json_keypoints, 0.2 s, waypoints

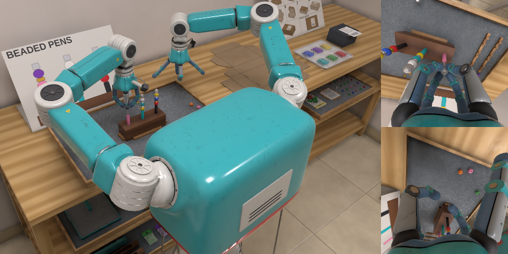R 512 -228 148, -1 -1 -100, -86 50 0, 24, tips 0 -19 111, 96 0 109, 0 18 111, -94 0 110. L 467 36 161, -1 -1 -100, -84 54 0, 11, tips 0 12 123, 12 0 123, 0 -13 124, -13 0 123. Base. Camera -418 564 930, 56 -52 -65, -65 -76 6
{"right": {"points": [512.4, -227.4, 268.0, 530.5, -239.1, 147.9, 492.5, -217.0, 148.1], "thumb": [0.0, -18.9, 111.0], "index": [95.9, 0.0, 108.7], "middle": [0.0, 18.4, 111.0], "ring": [-94.3, 0.0, 110.3]}, "left": {"points": [467.3, 36.7, 280.5, 453.4, 44.4, 160.5, 479.8, 27.3, 160.5], "thumb": [0.0, 12.0, 123.5], "index": [12.1, 0.0, 123.3], "middle": [0.0, -12.8, 123.7], "ring": [-12.7, 0.0, 123.5]}, "base": [0.0, 0.0, 0.000]}

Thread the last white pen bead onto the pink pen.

{"right": {"points": [512.5, -227.4, 268.0, 530.6, -239.0, 147.9, 492.6, -217.0, 148.0], "index": [95.8, 0.0, 108.6], "middle": [0.0, 18.4, 110.8], "ring": [-96.4, 0.0, 108.4]}, "left": {"points": [467.3, 36.8, 275.1, 458.2, 41.4, 155.1, 475.0, 30.5, 155.1], "thumb": [0.0, 8.1, 121.6], "index": [5.3, 1.0, 119.9], "middle": [0.0, -6.6, 120.8], "ring": [-6.9, 0.0, 120.7]}, "base": [-0.2, 0.0, 0.000]}
